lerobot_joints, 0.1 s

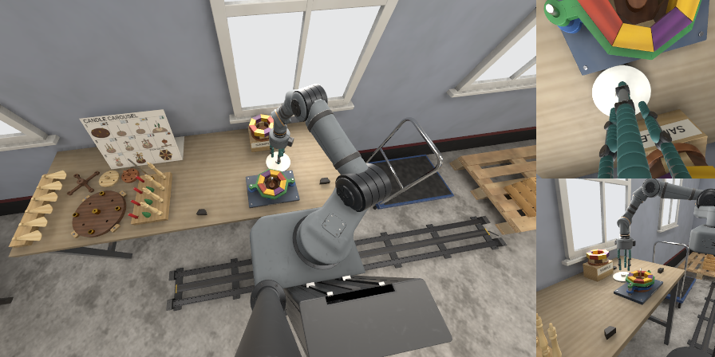R joints 50 -67 71 78 -8 37 160, 570 13 84, -2 0 -100, -46 89 1, 49. Torso joints 904. Base. Camera 4 159 938, 46 -7 -89, -16 -99 0
{"j1.pos": 49.6, "j2.pos": -67.3, "j3.pos": 71.0, "j4.pos": 78.1, "j5.pos": -8.4, "j6.pos": 36.8, "j7.pos": 159.8, "grip.pos": 39, "t1.pos": 903.6, "forward.pos": 0.0, "left.pos": 0.0, "turn_left.pos": 0.0}

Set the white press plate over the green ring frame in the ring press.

{"j1.pos": 48.0, "j2.pos": -63.9, "j3.pos": 75.1, "j4.pos": 74.4, "j5.pos": -9.1, "j6.pos": 35.8, "j7.pos": 162.2, "grip.pos": 39, "t1.pos": 903.6, "forward.pos": 0.0, "left.pos": 0.0, "turn_left.pos": 0.0}
